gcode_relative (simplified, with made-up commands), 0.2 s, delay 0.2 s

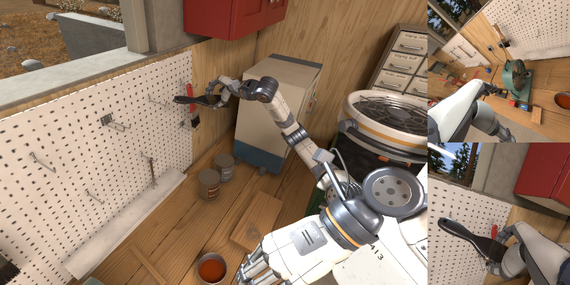R 359 -593 1432, 47 -37 -80, 15 -86 48, 45, tips 14 14 124, 23 74 125, 6 74 125, -10 42 56, -22 42 51. L 383 -15 1407, 0 0 -100, -100 0 0, 96, tips 15 12 123, 21 -106 124, 4 -106 125, -13 -107 122, -28 -104 102. Camera 546 123 1809, -22 -76 -61, -97 23 5

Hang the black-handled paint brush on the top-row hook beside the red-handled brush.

T1 G91 G1 X3.2 Y-3.3 Z0.7 A0.0 B0.0 C0.0 S30.2
